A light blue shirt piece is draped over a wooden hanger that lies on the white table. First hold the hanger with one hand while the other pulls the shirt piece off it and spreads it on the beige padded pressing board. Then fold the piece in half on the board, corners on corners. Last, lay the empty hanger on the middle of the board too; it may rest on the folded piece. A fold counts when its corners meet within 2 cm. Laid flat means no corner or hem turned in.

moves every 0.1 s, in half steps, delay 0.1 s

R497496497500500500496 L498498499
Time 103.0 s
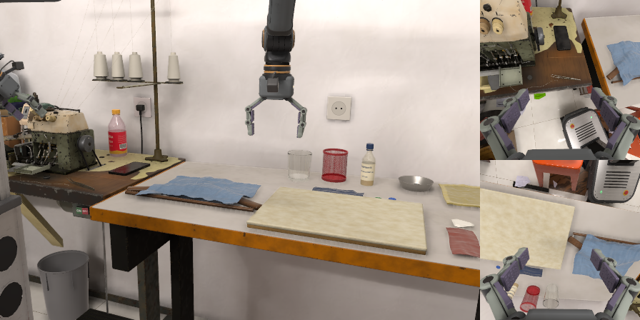C513 R521547509500600500402500520106e512440445 L342547576543576548585484450106e289495473

R500498502502500500500 L500504498500502500500
R504500507506500499492 L502512500499508502497
R505502513510502498500 L506520501497512505500
R506504517511502495490 L510524500497516505496
R505504521513502495500 L516526500497518505500
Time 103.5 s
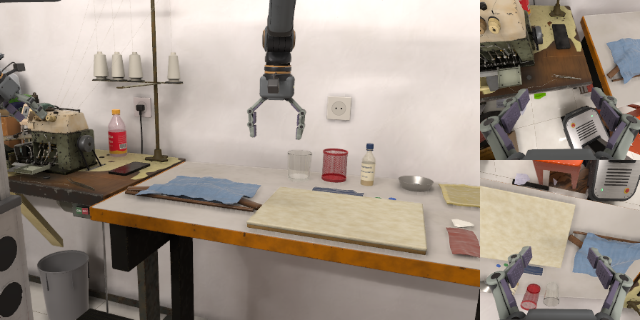C513 R522548510500600502402500521098e512442444 L343549576543577546583485447106e291496474

R502506524513502495493 L520528499497520503497
R501506529516502496500 L524528498497522503500
R497506532516502496491 L530528497496526501500
R497506538517502494500 L540528494498530500500
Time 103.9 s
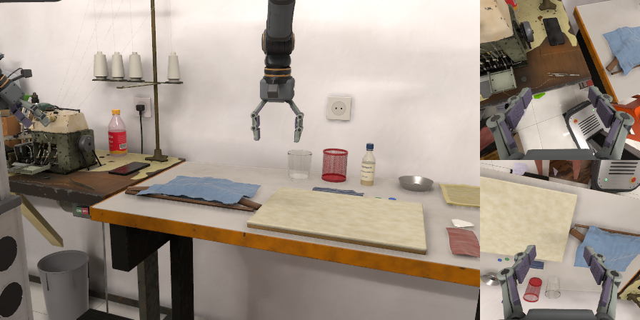C513 R522549514503600509402501522087e510449440 L346553576546579540578485439099e297500476

R494508543517504494489 L550528492498534499495
R492508549519504493500 L561526489499538496500
R489508554519504493489 L569522487500540492497
R484506560521504493500 L579516485501544489500
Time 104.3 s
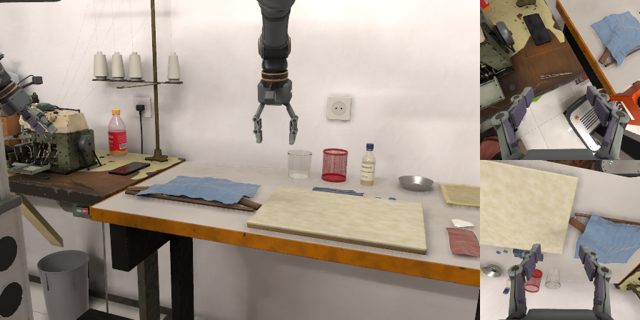C513 R522550521506598519403501524071e506460438 L354558576553580530565484426094e306504480

R481504564521504495489 L586510481503546487497
R475502568521504495500 L594504479504550484500
R474498572519504495490 L600498478506550482500
R471496573519504493500 L601490477507552480500
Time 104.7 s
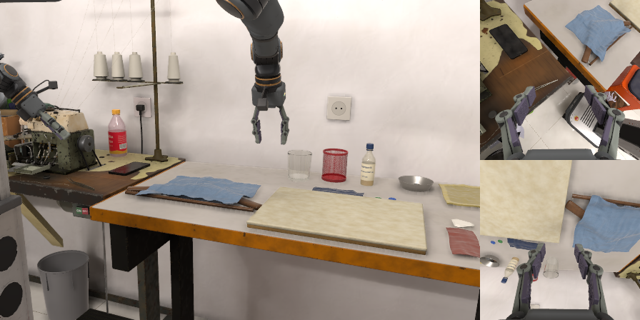C513 R520552531509595529403501526055e500473438 L368561573564575516543482412089e316506485

R469492574517506494492 L601482475509550477496
R466490572517504496500 L599476474510548475500
R464486571517504496494 L594472473510546475500
R465484566516504496500 L588468472512542474500
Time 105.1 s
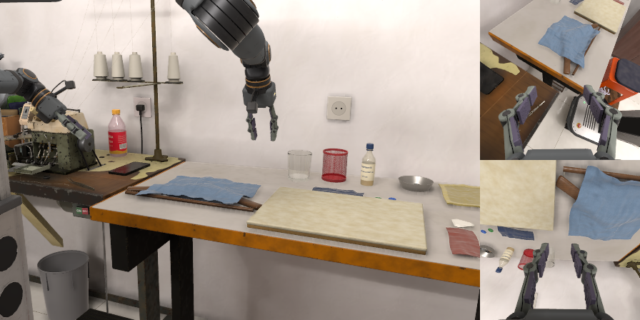C513 R515551544513592538404502529042e492485443 L385559570574567499514483402085e328507491

R466482562514504497495 L582466474513540476497
R467482560512502497500 L574466474513536476500
R468482555512502497496 L570466475511534477500
R469482551510502498500 L564466474511532479500
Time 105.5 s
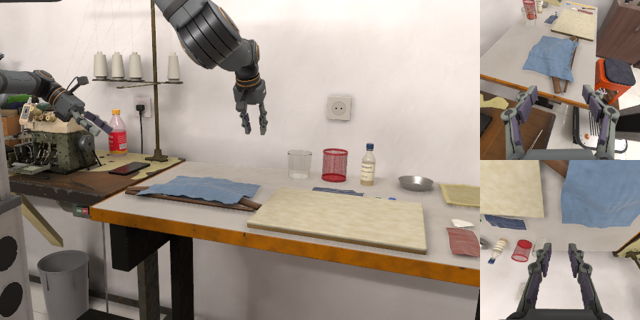C513 R510549555515588545405501531032e485492449 L399554566581557485489490401082e336506496

R470480546510502498500 L558464477511530479500
R476482537508502498500 L545472481508522484500
R482488521 L526480487505514488500
hold
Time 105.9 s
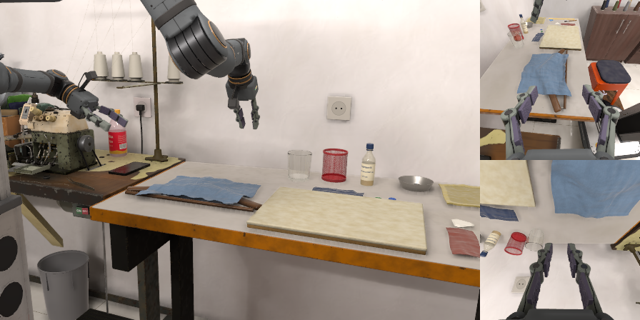C513 R505547563517585549405500532028e479497455 L409549562584548474472498404082e343505499

hold
R498496499
hold
hold
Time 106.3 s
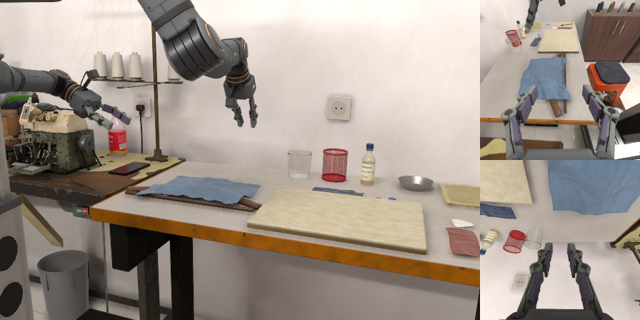C513 R504546564517585550405500532028e478497456 L411548561584547473469500405082e344505499

hold
R497496497 L495498497
hold
hold
hold
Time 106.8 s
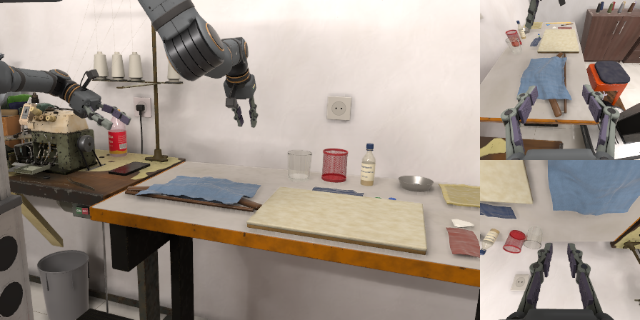C513 R504546564517585550405500532028e478497456 L411548561584547473469500405082e343505499

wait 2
R498500499 L498502499
R498510499e499514502 L498512499e501512504
R498526499e499528502 L498526499e500528502
R498542499e499546502 L498542499e500544502
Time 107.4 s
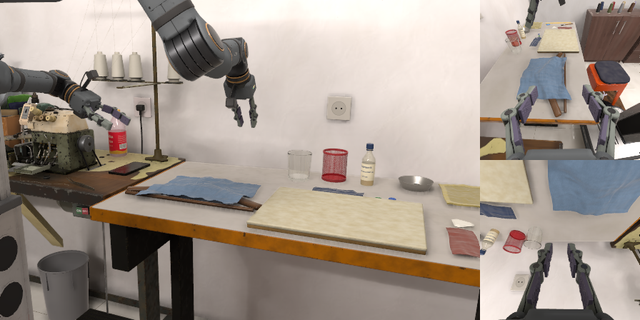C513 R504546564517585550405500532028e478497456 L411549561584547473469500405082e343505499

R498556499e497554503 L498556499e501552504
R498562499e495558503 L498562499e499554506
R498562499e495558503 L498562499e499554506
R498558499e497556503 L498558499e501554504
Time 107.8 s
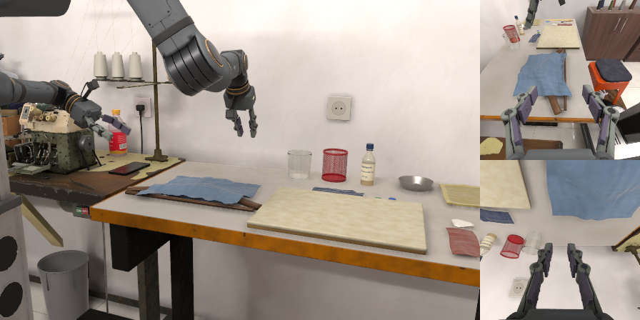C513 R504555564517585550405500532028e477505456 L410557561584547473469500405082e343513499

R497554497e499556502 L498556499e501554504
R497552497e499556502 L498554499e500554502
R498552499e500556502 L498552499e500554502
R498550499e501556504 L498550499e500554502
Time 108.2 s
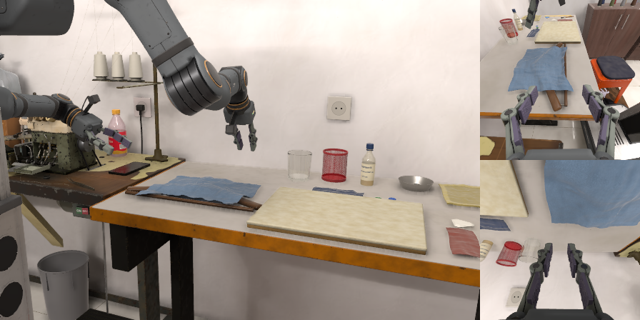C513 R504565564517585550405500532028e477515456 L410567561584547473469500405082e343522500

R498552499e499556504 L498552499e500554502
R498552499e499556502 L498552499e500554502
R498552499e499556502 L498554499e500554502
R498550499e500556502 L498552499e500554502
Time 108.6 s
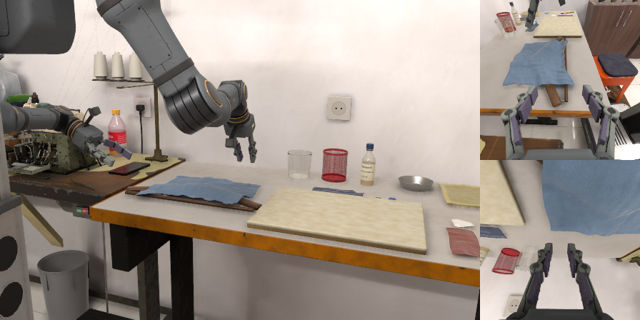C513 R504574564517585550405500532028e477524456 L410576561584547473469500405082e343531500

R498546499e502554501 L498548499e500556502
R498536499e506550501 L498536499e502554500
R498522499 L498522499
hold
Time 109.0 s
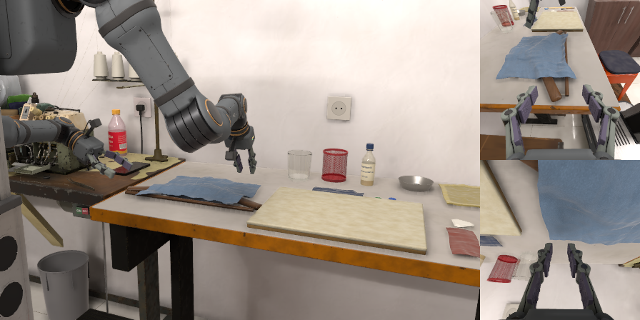C513 R504582564517585550405500532028e478533456 L410585561584547473469500405082e343540499

hold
hold
hold
R500508498 L508510498500504500500
R500520498 L516520498500508500500
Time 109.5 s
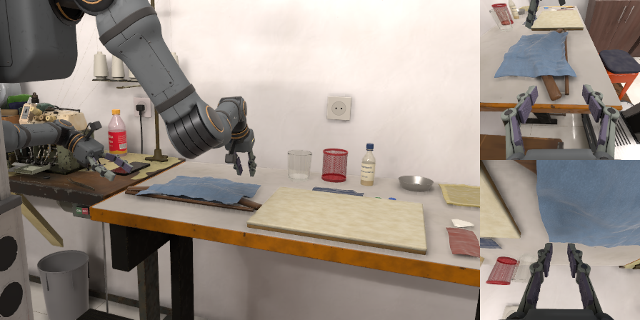C513 R504583564517585550405500532028e478535456 L410586561584547473469500405082e343542499

R500532500 L526530498500512500500
R498538500 L528536497500516500500
R498538500 L526536496500514500500
R498538500500502500500 L520534497
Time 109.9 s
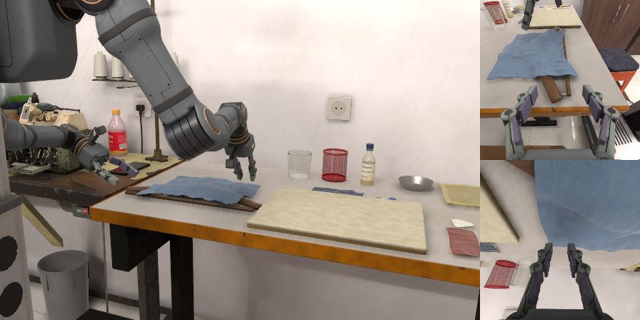C513 R504588564517585550405500532028e476536456 L414590561582547468464500407082e346540504

R500530498 L513530495500504502500
R498522499 L509526496500502502478
R500516498
R498516499 L501508498502500500460
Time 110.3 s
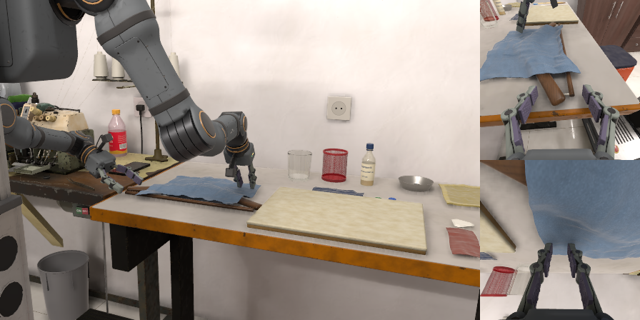C513 R505593564517585550405500533028e474537457 L417596561581547464459499409082e349537509

R498516499 L498502499502500500462
R498514499
L498498499
R498510499500500502500
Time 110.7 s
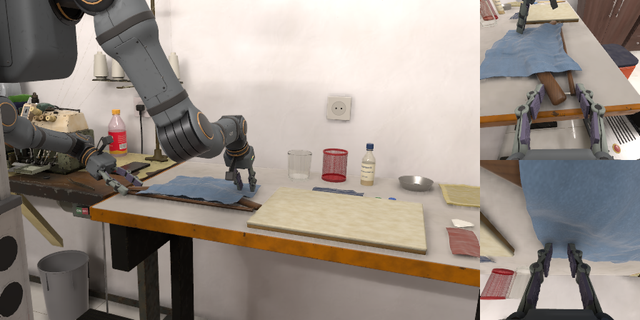C513 R505595564518585550405500533029e473537458 L417597561581547465460501409058e349537510

hold
hold
hold
R503506497499500502490
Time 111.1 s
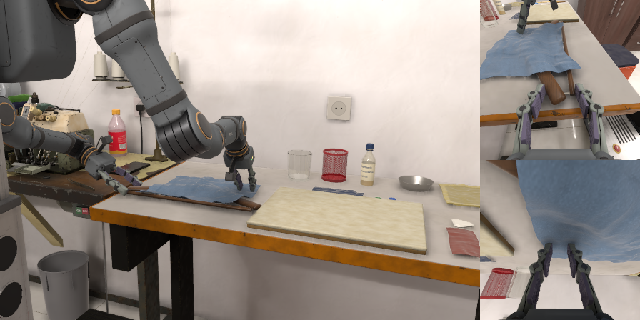C513 R504595564518584551405500532029e473538458 L417596561581547465460501408056e349537510

R507502494499500502490
R511502493499500502490
R513502493
R513504493500500500490
R513504493500500500491
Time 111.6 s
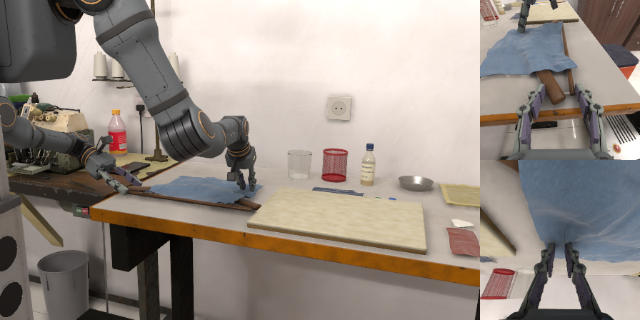C513 R506595564517585551405500532018e474537458 L417596561581547465460501409056e349537510

R509502494500500500493
hold
hold
R501496498498500500495
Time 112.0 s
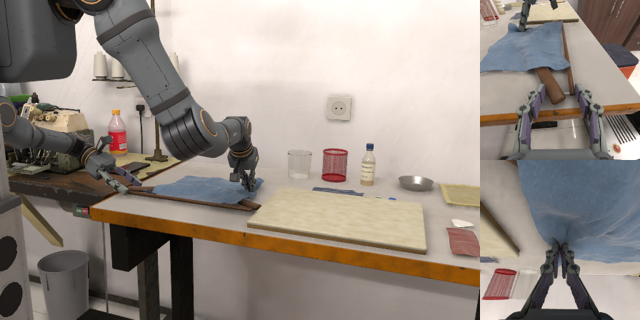C513 R507596563517584551405500532003e475536457 L417596561581547465460501409056e349537510

R503482495
R508466492
R516450488
R525444486
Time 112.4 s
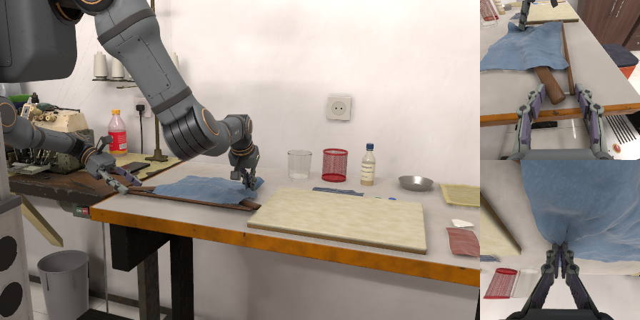C513 R508594563517585550405500532002e476536456 L417596561581547465460501409056e349537510

R541450484
R559460481
R575472479
R585480479
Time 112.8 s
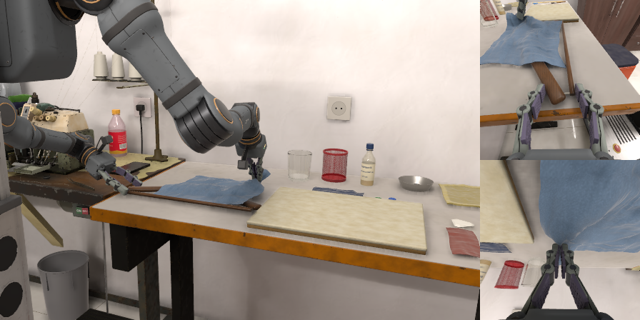C513 R514586560517585550405500532002e484530453 L417596561581547465460501409056e349537510

R589486478
R589490478502502500500
R583498476
R576508475
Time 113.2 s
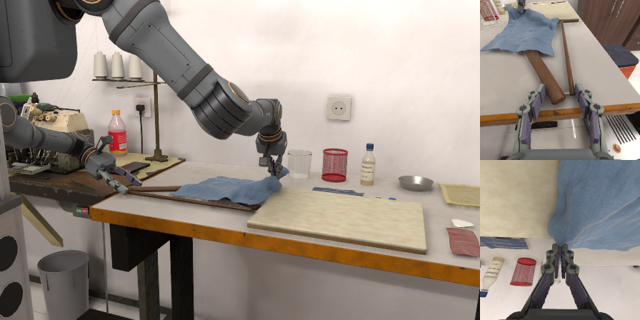C513 R528583557517585550405499532002e492523453 L417596561581547465460501409056e349537510

R565520472
R557528472500500498500
R547530472
R537528476
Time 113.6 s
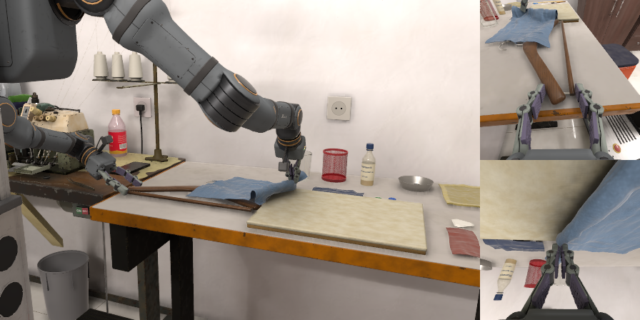C513 R540586553517585550405499533002e494521453 L417596561581547465460501409056e349537510

R523518484
hold
hold
hold
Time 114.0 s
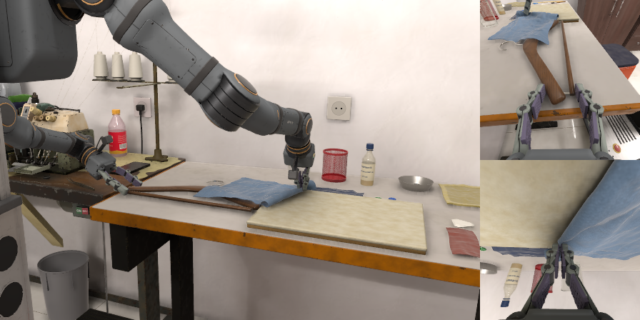C513 R545590550517585550405500533002e494521454 L417596561581547465460501409056e349537510

hold
R500504498
R500510498500500500510
R503508497
R507504494500500500523
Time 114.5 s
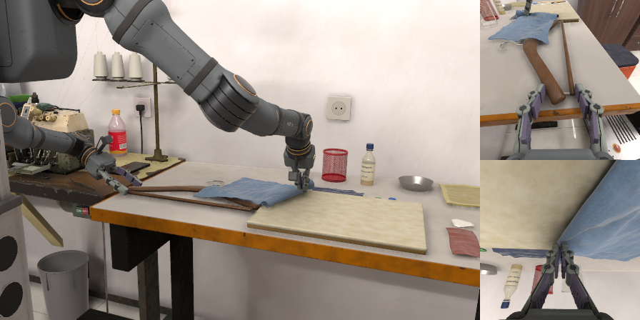C513 R545591550517585550405500533004e494521455 L417596561581547465460501409056e349537510

R513502493
R515500492500500500521
R517500492
R515502492500500500508
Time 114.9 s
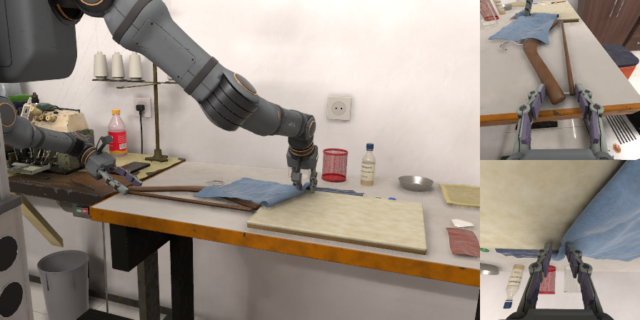C513 R548591549517585551405500533035e494521455 L417596561581547465460501408056e349537510

R511500493
R507500496500502500500
R503496497500512498500
R500490498500524498500
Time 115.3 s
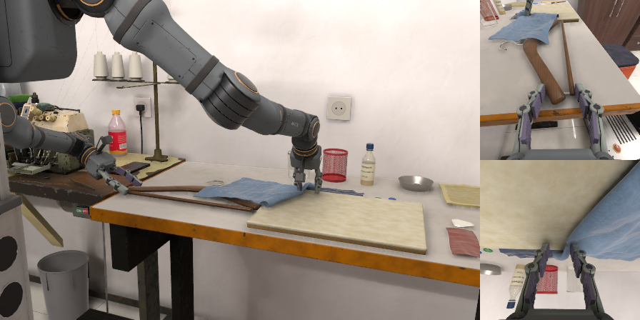C513 R549591549517585551406499533040e495520456 L417596561581547465460501408056e349537510

R495480497500542498500
R491472496500556498500
R484470494501566498500
R480474493501570496511
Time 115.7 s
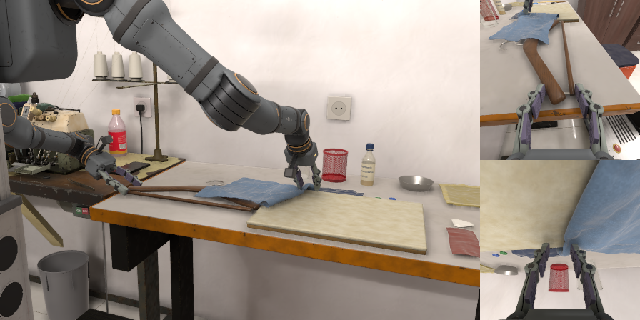C513 R549588548529585545416500554040e495520453 L417596561581547465460501408056e349537510

R480480493501572496500
R480486493501572496520
R480492493503572495500
R477496491503574495515
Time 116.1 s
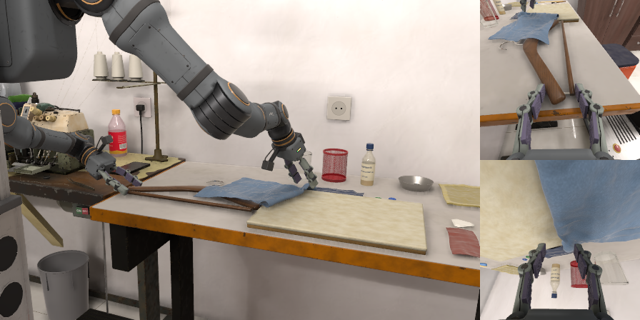C513 R546585547546584530443502582059e491525454 L417596561581547465460501408056e349537510

R475498490501574496500
R473500490501574498513
R469502491501572498500
R469502489501572498513
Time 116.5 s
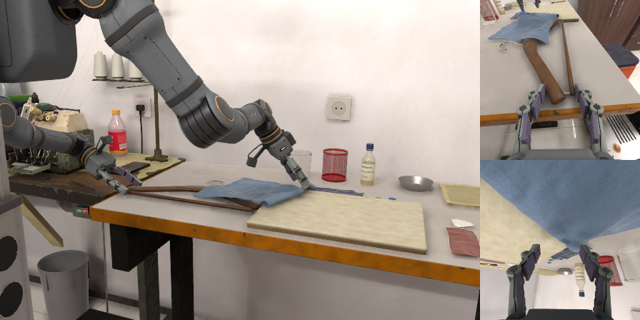C513 R542585546556582509482501598077e483531463 L417596561581547465460501408056e349537510

R469502489499572496500
R469502489499572496513
R471504491499572496500
R473506492501570496509
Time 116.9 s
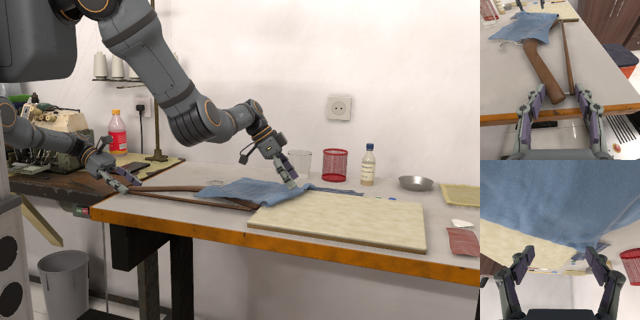C513 R537586544556582486523501597095e476533475 L417596561581547465460501408056e349537510

R478506493501560498500
R480508495501548498500
R484516494500530500500
R484526496
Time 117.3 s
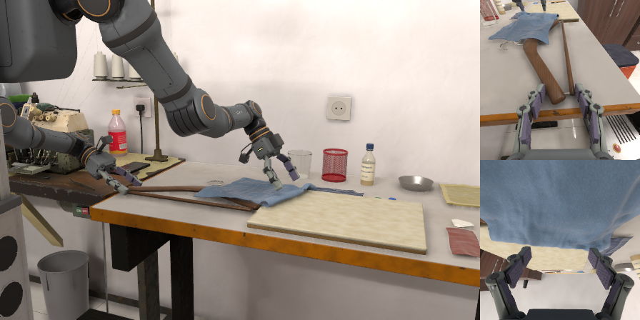C513 R534588543550581469554500584100e473530486 L417596561581547465460501408056e349537510

R489534497
R495534495
R505524488
R519512479
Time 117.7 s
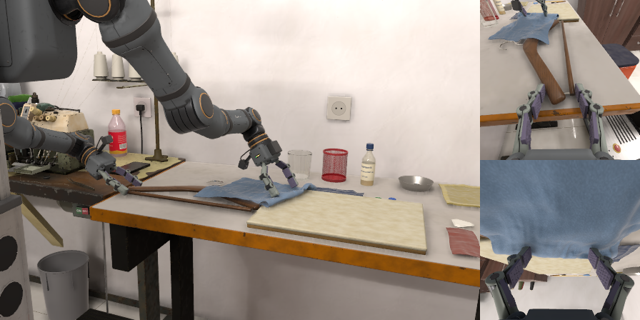C513 R532593543548581466557500582100e471530489 L417596561581547465460501408056e349537510

R537504464502498500500
R554502450502496500500
R567502438500494500500
R574500432500492498500
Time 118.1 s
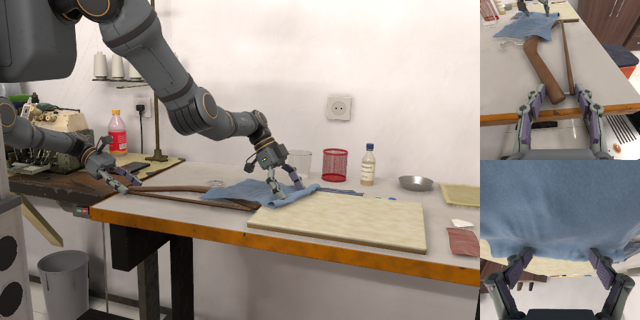C513 R538594537549581467556500583100e474530486 L417596561581547465460501408056e349537510

R577500428500492498500
R576500426500492500500
R578500425500490500500
R579500427500488500500
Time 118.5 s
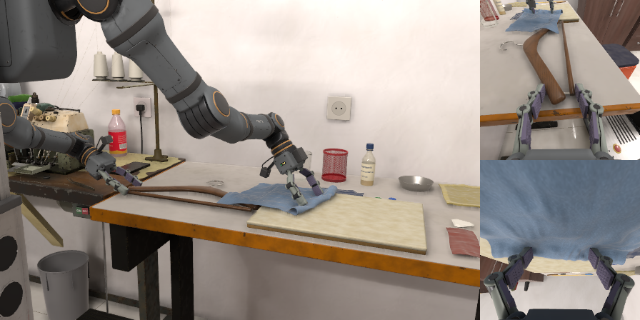C513 R550594526550581469553500585100e481529477 L417596561581547465460501408056e349537510

R579500429500486500500
R580500431500486500500
R582500432500486500500
R583500436500486500500
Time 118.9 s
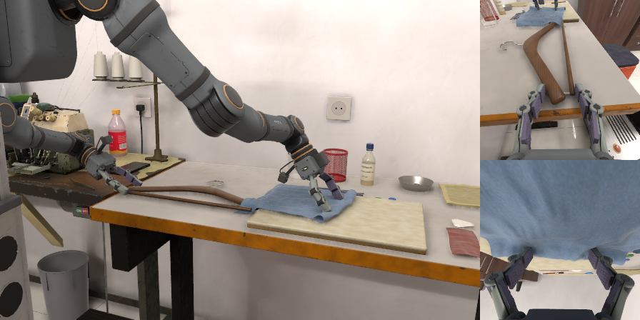C513 R563594516552581473546500589100e488526468 L417596561581547465460501408056e349537510

R580500441500486500500
R574500449500488498500
R560500459500490498500
R546500468
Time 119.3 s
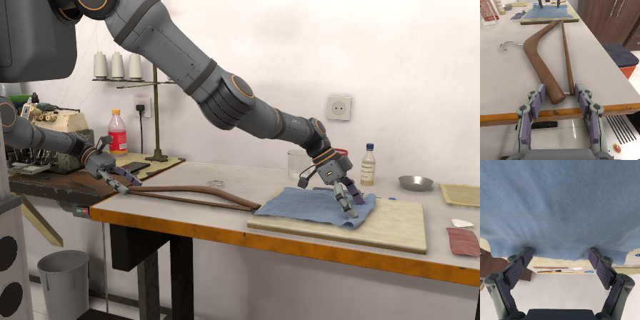C513 R576594507554581476540500592100e493522463 L417596561581547465460501408056e349537510

R526500481500496500500
hold
hold
hold
